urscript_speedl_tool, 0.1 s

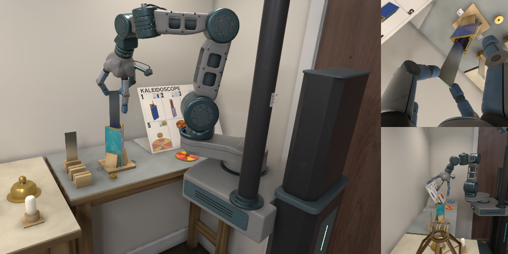R -260 222 1013, -30 87 40, -80 0 -60, 33, tips 0 -24 157, 98 0 155, 0 27 157, -97 0 156. Base. Camera 518, 2 32 95, 100 -7 0

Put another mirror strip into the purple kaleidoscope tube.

speedl(in_tool([0.075, -0.003, 0.136, 0.00, 0.00, 0.00]), a=5)
rq_move(226)
set_thumb([0.000, 0.000, 0.000])
set_index([0.000, 0.000, 0.000])
set_middle([0.000, 0.000, 0.000])
set_ring([0.000, 0.000, 0.000])
set_base([0.000, 0.000, 0.00])
